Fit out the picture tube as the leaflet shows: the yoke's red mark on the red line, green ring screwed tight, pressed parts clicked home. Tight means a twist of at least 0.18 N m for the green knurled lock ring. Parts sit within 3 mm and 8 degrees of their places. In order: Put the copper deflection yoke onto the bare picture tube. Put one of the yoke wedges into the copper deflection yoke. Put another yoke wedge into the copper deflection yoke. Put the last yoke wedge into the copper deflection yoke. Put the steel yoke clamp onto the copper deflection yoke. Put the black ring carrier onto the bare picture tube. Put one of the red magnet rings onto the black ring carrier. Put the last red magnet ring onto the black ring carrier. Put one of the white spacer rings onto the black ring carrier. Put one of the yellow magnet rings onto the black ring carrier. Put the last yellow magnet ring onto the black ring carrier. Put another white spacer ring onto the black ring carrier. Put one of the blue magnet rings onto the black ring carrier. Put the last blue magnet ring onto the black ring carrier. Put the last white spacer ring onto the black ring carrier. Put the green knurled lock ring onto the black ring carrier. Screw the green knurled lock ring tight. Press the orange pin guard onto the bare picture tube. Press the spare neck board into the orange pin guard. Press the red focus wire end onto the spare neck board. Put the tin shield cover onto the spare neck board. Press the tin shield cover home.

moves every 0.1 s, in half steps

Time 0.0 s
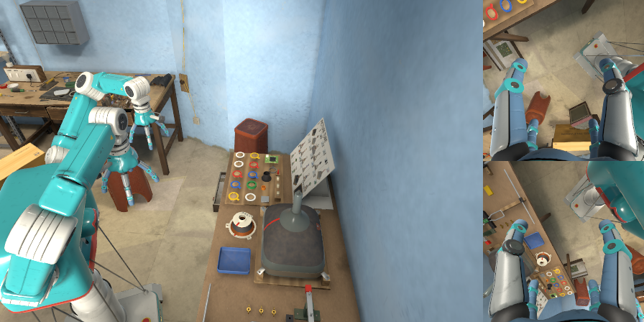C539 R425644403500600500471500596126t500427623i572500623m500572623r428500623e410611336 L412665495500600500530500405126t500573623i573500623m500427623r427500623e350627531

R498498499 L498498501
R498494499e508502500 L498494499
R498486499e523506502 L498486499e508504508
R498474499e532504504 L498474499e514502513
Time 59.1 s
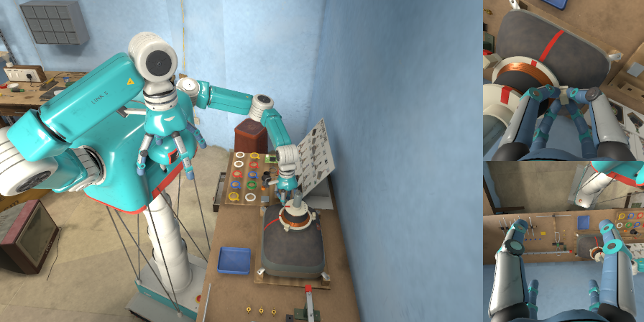C539 R469594372500600500581500559126t500427623i572500623m500572623r428500623e410574346 L549714450506599484410512542013t500515623i515500622m500488622r487500622e525652528

Lt500502500i502500500m500497500r497500500
Lt500502500i503500500m500496500r497500500
hold
Lt500501500
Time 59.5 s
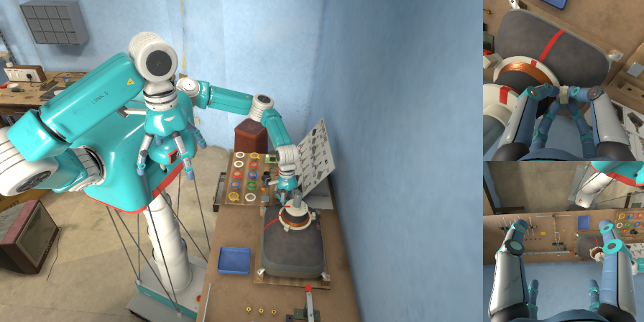C539 R469594372500600500581500559126t500427623i572500623m500572623r428500623e410574346 L549714451506599484410512542019t500517623i518500623m500485622r484500622e525652528

hold
L498494501t500504500i504500500m500495500r496500500
L499474502t500504500m500494501r495500501
L496452507t500504500r495500501
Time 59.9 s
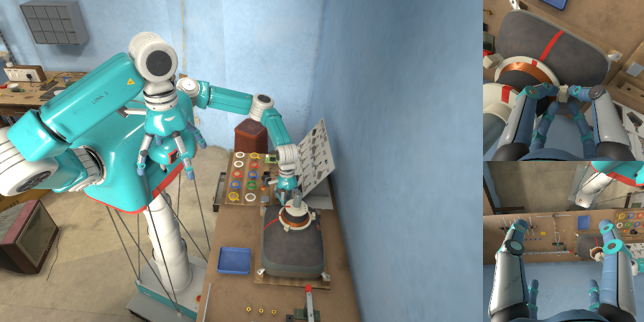C539 R469594372500600500581500559126t500427623i572500623m500572623r428500623e410574346 L549712451506599484410512542026t500520623i521500623m500481622r481500622e526651529

L486448526500494500500
L478454549501486502500t500504500i504500500m500495500r495500500
L468470583502478506500t500512500i512500500m500487500r487500500
L464486607502470508500t500512500i512500500
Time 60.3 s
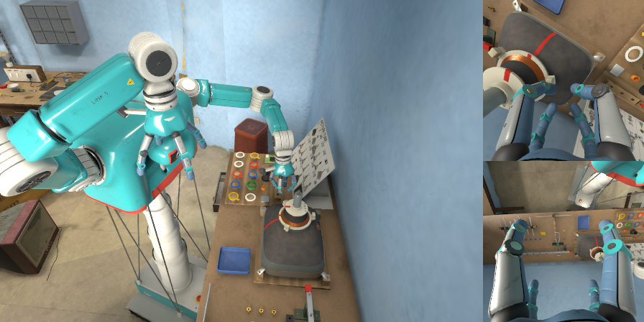C539 R469594371500600500581500559126t500427623i572500623m500572623r428500623e410574346 L545703462506599485406511533037t500526623i525500623m500475623r475500623e525645541

L475514616504468507500m500490500
L490538618504468507500
L499552614503468505500
L501556614503468505500r499500500
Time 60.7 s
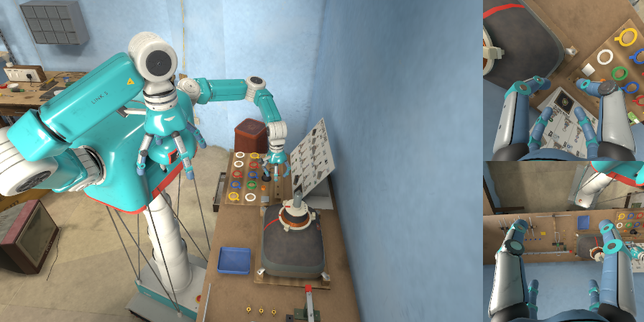C539 R469594372500600500581500559126t500427623i572500623m500572623r428500623e410574346 L542710487504599489401505509055t500534623i534500623m500466623r466500623e518645562

L501556614503468505500
L503556613503468505500
L503556613505468505500
L503558615505468505500
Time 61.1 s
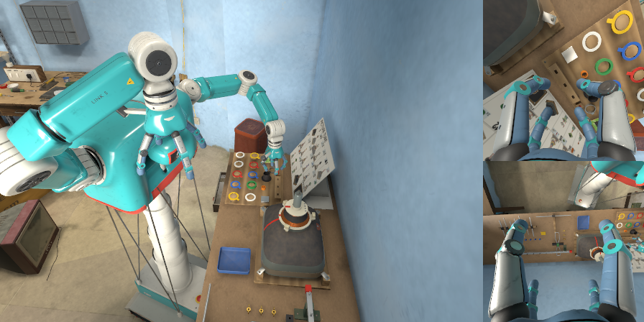C539 R469594372500600500581500559126t500427623i572500623m500572623r428500623e410574346 L542723513502600493401501484056t500535623i534500623m500465623r466500623e508644576

L503558613505468503500
L501558614505468503500
L501556614503468503500
L502556611503468503500
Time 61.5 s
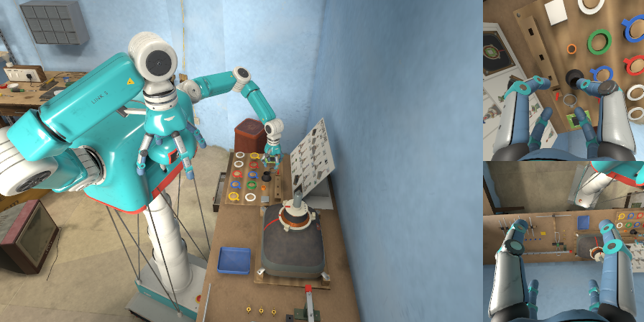C539 R469594372500600500581500559126t500427623i572500623m500572623r428500623e410574346 L543737538501600496408499461056t500535623i534500623m500465623r466500623e501643584

L506566602505468503500
L510572584505468503500
L513564548504474501500
L514550515504484501500
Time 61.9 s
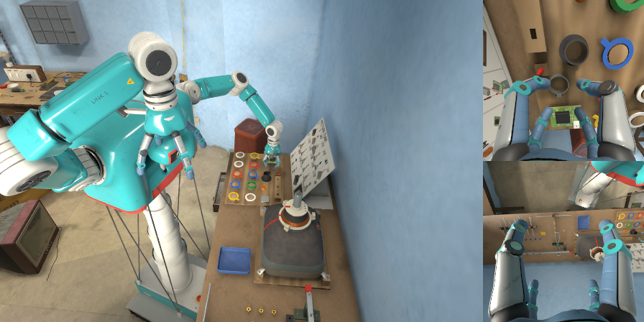C539 R469594372500600500581500559126t500427623i572500623m500572623r428500623e410574346 L545752556499600499420499440056t500535623i534500623m500465623r466500623e499650585

L509528502502492499500
hold
hold
hold
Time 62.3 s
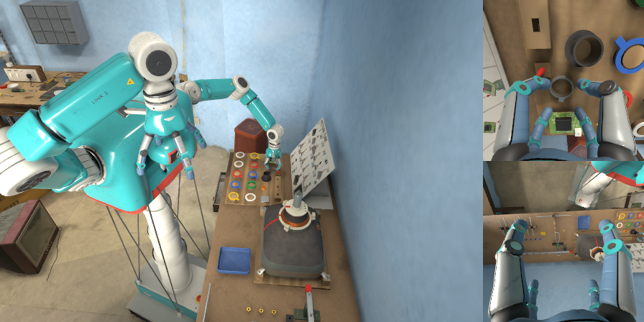C539 R469594372500600500581500559126t500427623i572500623m500572623r428500623e410574346 L547756556499600500422499437056t500535623i534500623m500465623r466500623e499654583

L496496501500514500500
L493494504500528500500
L493496504500532500500
L495498503500532500500
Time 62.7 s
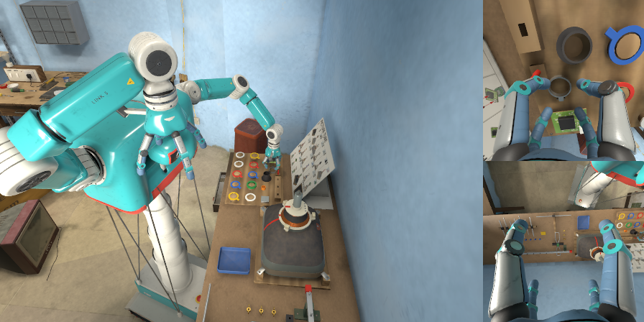C539 R469594372500600500581500559126t500427623i572500623m500572623r428500623e410574346 L546755556499600500413499451056t500535623i534500623m500465623r466500623e499653583

L496502501500532500500
L500506500500530500500t500504500i504500500m500496500r496500500
L500516500500522500500
L499522498500514500500r496500500
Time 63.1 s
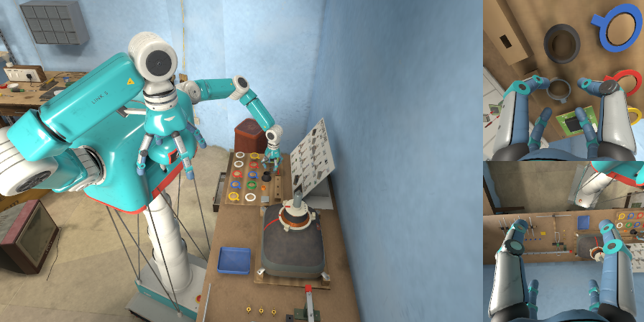C539 R469594372500600500581500559126t500427623i572500623m500572623r428500623e410574346 L546757557499600500404500471060t500537623i537500623m500463623r464500623e499654583

L498520499
L500516500
L500514500
L501512502t500496500i496500500m500504500r504500500
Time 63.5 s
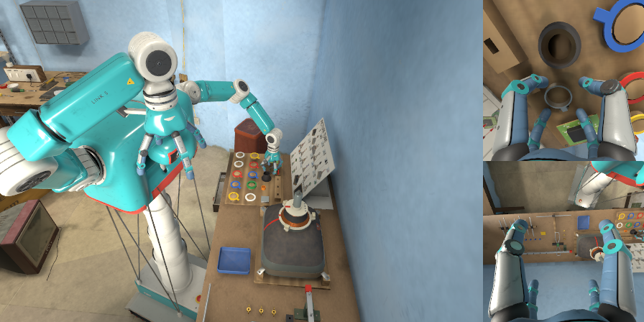C539 R469594372500600500581500559126t500427623i572500623m500572623r428500623e410574346 L546762556499600500404499473063t500538623i538500623m500462623r462500623e500658581

L500506500t500489500i489500500m500512500r512500500
Lt500489500i488500500
L502498499t500497500i497500500m500503500r503500500
Lt500496499i493500498m500507498r507500498
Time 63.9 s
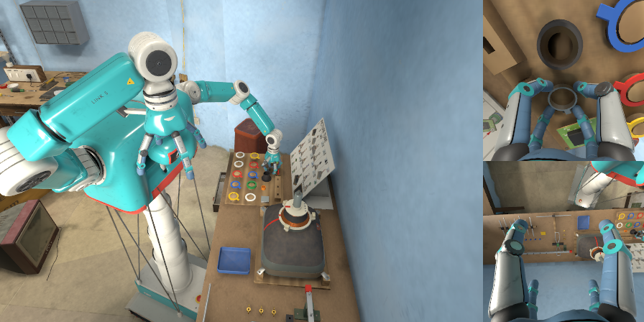C539 R469594372500600500581500559126t500427623i572500623m500572623r428500623e410574346 L546763556499600500404499473044t500529623i529500623m500471623r471500623e500659580

L502496499t500491497i486500495m500514495r514500495
L502496499t500485495i479500492m500521492r521500492
Lm500518493
L500498500
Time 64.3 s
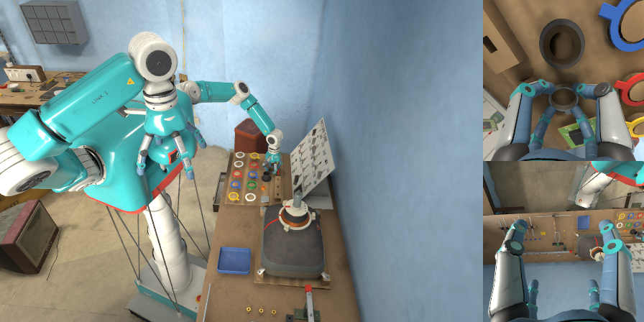C539 R469594372500600500581500559126t500427623i572500623m500572623r428500623e410574346 L546763556499600500404499473038t500526622i526500622m500475622r474500622e500659580

hold
hold
L500474500500494500500
L499448498500484500500
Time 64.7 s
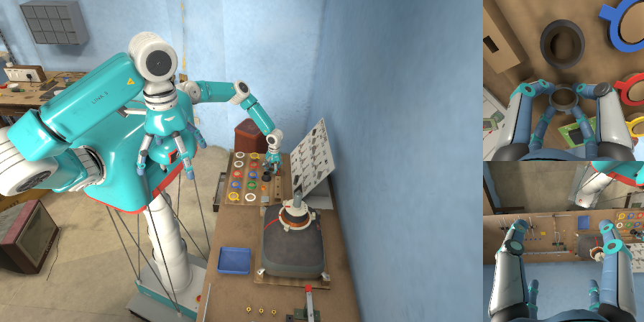C539 R469594372500600500581500559126t500427623i572500623m500572623r428500623e410574346 L546761556499600500404499472038t500526622i526500622m500475622r474500622e500658581

L499424496498464499500
L497412490498446499500
L501414471498438499500
L503424448498436499500
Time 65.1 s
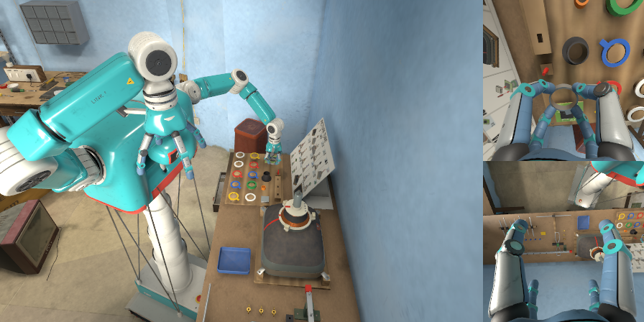C539 R469594372500600500581500559126t500427623i572500623m500572623r428500623e410574346 L547744553501600499420500440038t500526622i526500622m500475622r474500622e499646586

L505434431498436499500
L506438422498436499500e521484484
L505440418496436499500e522488482
L505440416496434501500
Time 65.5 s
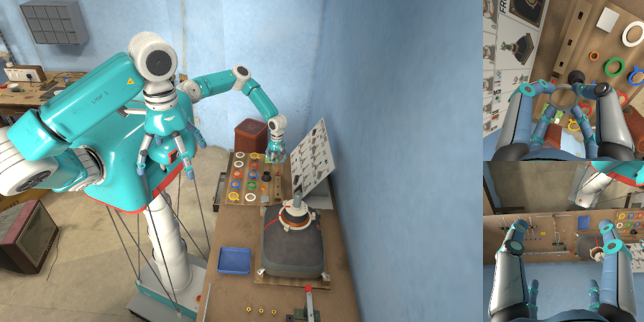C539 R469594372500600500581500559126t500427623i572500623m500572623r428500623e410574346 L548730536503600497458498409038t500526622i526500622m500475622r474500622e502641583

L505440418496436501500
L505440418496436499500
L503442418496436499500
L505438416496434501500
